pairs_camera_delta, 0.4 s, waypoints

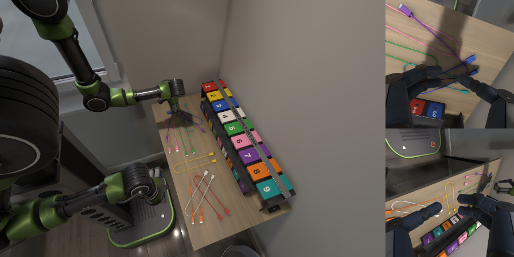R -127 213 745, 5 0 100, -27 -96 1, 25, tips 0 -22 130, 12 21 130, -12 21 130. L -114 -108 1083, -1 58 82, -51 -71 49, 25, tips 0 22 129, 12 -21 130, -12 -21 130. Base. Camera 910, 1 -58 -82

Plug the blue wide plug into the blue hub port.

R: position x=+0 y=+0 z=+0 rotation rx=+0.0 ry=+0.2 rz=+0.2 grip=-1 thumb thumb_x=+0 thumb_y=+0 thumb_z=+0 index index_x=+0 index_y=+0 index_z=+0 middle middle_x=+0 middle_y=+0 middle_z=+0 | L: position x=+11 y=-35 z=+25 rotation rx=+0.6 ry=-16.6 rz=-25.2 grip=-1 thumb thumb_x=+0 thumb_y=+1 thumb_z=+0 index index_x=+0 index_y=-1 index_z=+0 middle middle_x=+0 middle_y=-1 middle_z=+0 | base forward=+0 left=+0 turn_left=+0.0
